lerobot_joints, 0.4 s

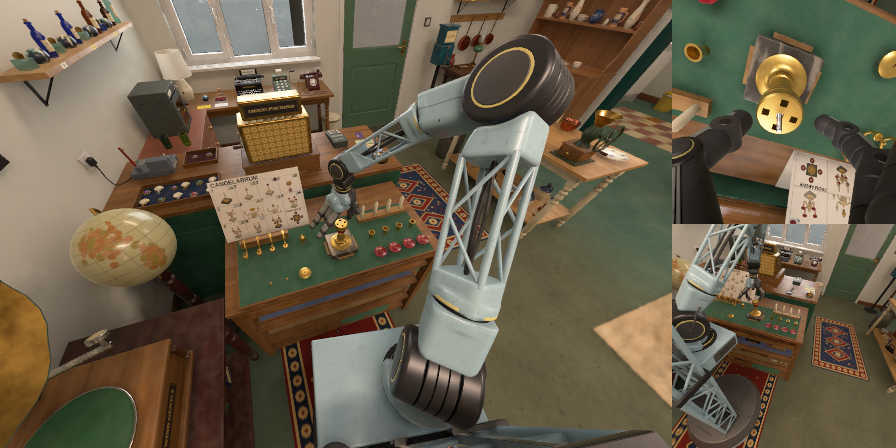R joints 30 38 49 115 -41 43 -74, 647 85 203, 4 2 -100, -45 89 1, 67, tips 0 -46 176, 30 124 158, 0 44 178, -30 119 162. Torso joints 536. Base. Head -8 49. Camera 17 192 909, 65 -9 -75, -14 -99 0
{"j1.pos": 30.5, "j2.pos": 37.6, "j3.pos": 48.8, "j4.pos": 115.4, "j5.pos": -40.8, "j6.pos": 42.9, "j7.pos": -73.8, "grip.pos": 44, "thumb_x.pos": 0.0, "thumb_y.pos": -46.5, "thumb_z.pos": 175.5, "index_x.pos": 30.3, "index_y.pos": 123.7, "index_z.pos": 157.9, "middle_x.pos": 0.0, "middle_y.pos": 43.9, "middle_z.pos": 177.9, "ring_x.pos": -30.3, "ring_y.pos": 119.4, "ring_z.pos": 161.8, "t1.pos": 535.8, "forward.pos": 0.0, "left.pos": 0.0, "turn_left.pos": 0.0, "pan.pos": -8.0, "tilt.pos": 48.9}

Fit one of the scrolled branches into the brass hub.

{"j1.pos": 23.2, "j2.pos": 38.6, "j3.pos": 49.8, "j4.pos": 112.1, "j5.pos": -37.4, "j6.pos": 42.4, "j7.pos": -66.2, "grip.pos": 41, "thumb_x.pos": 0.0, "thumb_y.pos": -42.9, "thumb_z.pos": 175.5, "index_x.pos": 30.3, "index_y.pos": 123.9, "index_z.pos": 158.0, "middle_x.pos": 0.0, "middle_y.pos": 40.4, "middle_z.pos": 177.9, "ring_x.pos": -30.3, "ring_y.pos": 124.6, "ring_z.pos": 156.7, "t1.pos": 536.1, "forward.pos": 0.0, "left.pos": 0.0, "turn_left.pos": 0.0, "pan.pos": -8.1, "tilt.pos": 48.9}
